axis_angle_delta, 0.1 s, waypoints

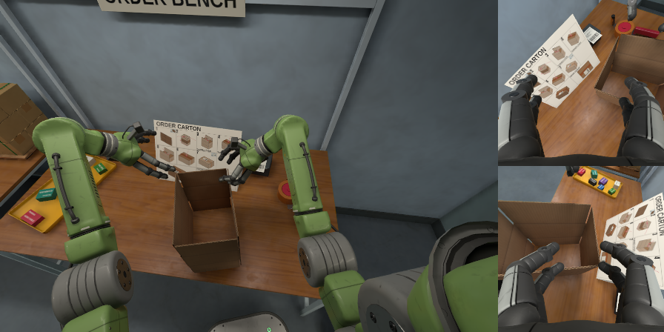R 551 -20 351, 18 69 -70, 98 -9 16, 61, tips 18 -40 147, 18 37 147, -18 37 147, -18 -37 147. L 614 186 397, 43 -50 -75, -89 -38 -25, 126, tips 19 74 146, 18 -74 147, -18 -74 147, -18 73 146. Base. Camera 110 -13 892, 63 -12 -77, -18 -98 0

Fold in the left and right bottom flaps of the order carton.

right position: 2.0 2.4 -1.1; rotation: -0.97 -0.19 -0.14 15.1; gripper: 5.6; thumb: 0.0 0.4 0.0; index: 0.0 -0.1 0.0; middle: 0.0 -0.1 0.0; ring: 0.0 0.1 0.0
left position: -6.3 -2.1 -1.4; rotation: 0.97 -0.22 0.07 16.8; gripper: 12.6; thumb: 0.0 0.1 0.1; ring: 0.0 0.1 0.0
base: 0.0 0.0 0.0
